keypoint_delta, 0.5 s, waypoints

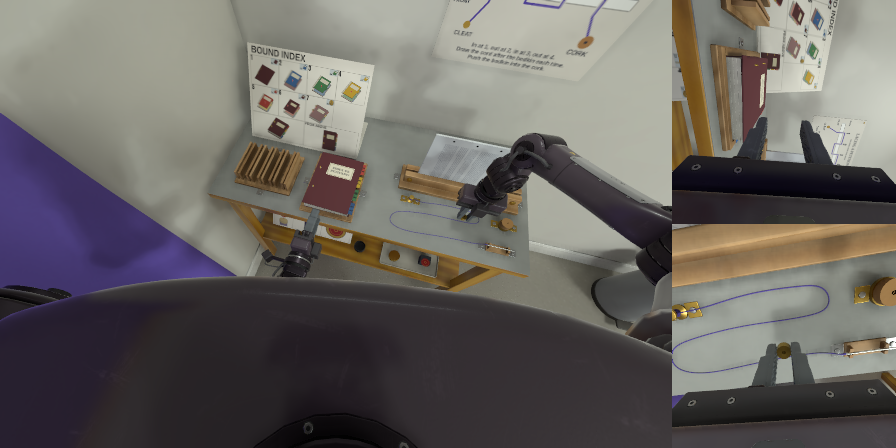R 390 691 347, 0 100 0, 94 0 -33, 16. L -60 651 321, 28 5 96, 2 -100 5, 40. Base. Camera 764, 0 91 42, 100 0 0

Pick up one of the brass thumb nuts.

R335459517513501491485501511 L500501500 B500500500
